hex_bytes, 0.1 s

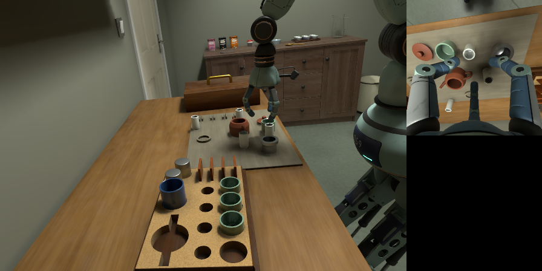R 164 326 854, -1 100 0, -62 -1 -78, 62, tips 0 -39 147, 34 20 147, -33 19 147. Base. Camera 437, -4 41 91, 99 11 0

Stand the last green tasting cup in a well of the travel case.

7B671885F8008097DC907800800800800800800800800800800800800
